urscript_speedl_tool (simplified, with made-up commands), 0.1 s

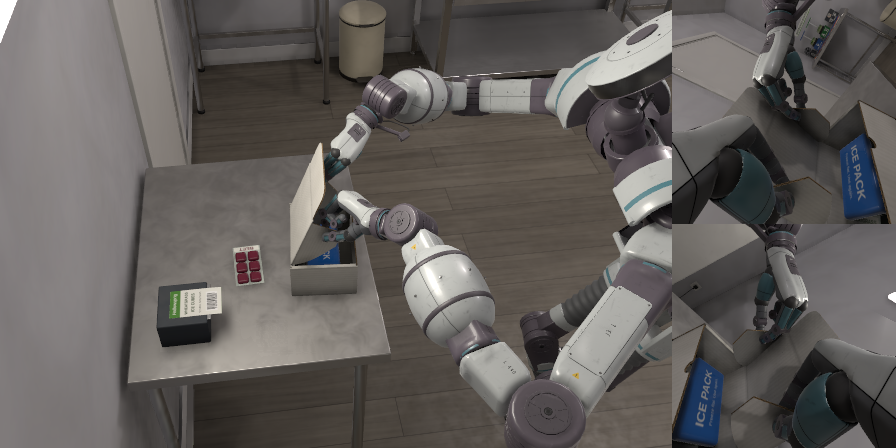R -33 1098 1247, -62 78 -14, -28 -38 -88, 0, tips 22 49 152, 25 68 153, 9 56 79. L -17 1104 1076, -62 78 7, 38 38 -84, 0, tips 21 -50 151, 25 -69 152, 9 -56 78. Base. Camera 1296, 0 71 71, 100 0 0

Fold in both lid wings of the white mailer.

right: speedl(in_tool([0.064, -0.043, 0.013, -0.06, -0.40, -0.53]), a=5)
right: rq_move(255)
right: set_thumb([-0.002, 0.009, -0.010])
right: set_index([0.005, -0.022, -0.006])
right: set_middle([0.000, 0.000, 0.000])
left: speedl(in_tool([0.068, 0.051, 0.008, 0.09, -0.33, 0.49]), a=5)
left: rq_move(255)
left: set_thumb([0.000, 0.000, 0.000])
left: set_index([0.000, 0.009, -0.010])
left: set_middle([0.000, 0.000, 0.000])
set_base([0.000, 0.000, 0.00])
